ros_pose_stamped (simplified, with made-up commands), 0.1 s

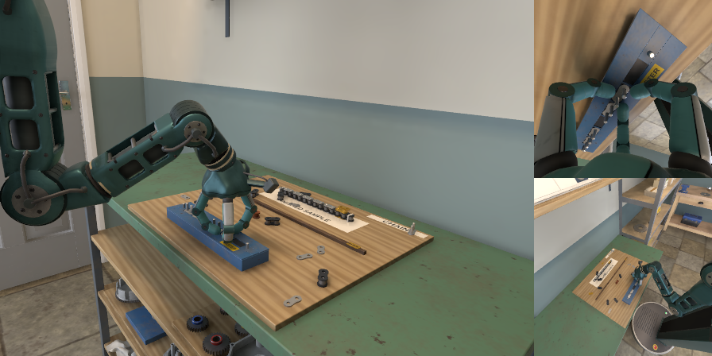R 352 -90 39, 0 0 -100, -100 -3 0, 25, tips 0 -21 137, 18 10 136, -18 10 137. Base. Camera -4 -648 368, 60 74 -30, 78 -62 3
pose: {position: {x: 0.3520, y: -0.0895, z: 0.0393}, orientation: {x: 0.718, y: -0.696, z: 0.001, w: 0.001}}
gripper: {position: 0.0253}
thumb: {thumb_x: 0.0000, thumb_y: -0.0214, thumb_z: 0.1370}
index: {index_x: 0.0178, index_y: 0.0103, index_z: 0.1362}
middle: {middle_x: -0.0180, middle_y: 0.0104, middle_z: 0.1365}
base: {forward: 0.0000, left: 0.0000, turn_left: 0.000}

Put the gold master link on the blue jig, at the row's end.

pose: {position: {x: 0.3520, y: -0.0896, z: 0.0412}, orientation: {x: 0.718, y: -0.696, z: 0.001, w: 0.001}}
gripper: {position: 0.0249}
thumb: {thumb_x: 0.0000, thumb_y: -0.0206, thumb_z: 0.1361}
index: {index_x: 0.0179, index_y: 0.0106, index_z: 0.1363}
middle: {middle_x: -0.0177, middle_y: 0.0104, middle_z: 0.1363}
base: {forward: -0.0001, left: 0.0000, turn_left: 0.000}
